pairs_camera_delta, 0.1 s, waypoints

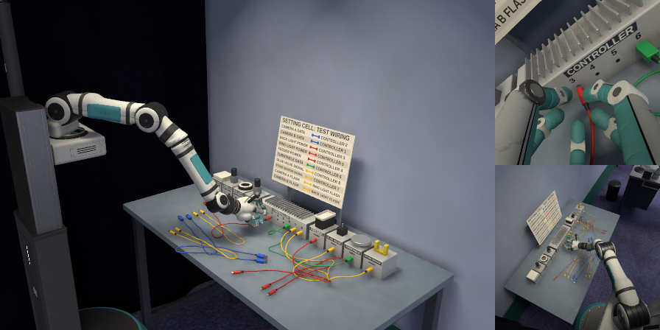R 57 204 1960, 69 24 68, -35 93 4, 31, tips 0 -23 147, 22 -7 147, 14 19 146, -13 19 146, -23 -7 147. Base. Camera 1748, 0 -94 -34

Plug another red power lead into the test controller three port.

position x=+11 y=+19 z=+17 rotation rx=-0.2 ry=-0.1 rz=+0.2 grip=+1 index index_x=+0 index_y=+1 index_z=+0 middle middle_x=+0 middle_y=+0 middle_z=+0 ring ring_x=+1 ring_y=-1 ring_z=+0 little little_x=+0 little_y=+0 little_z=+0 | base forward=+0 left=+0 turn_left=+0.0
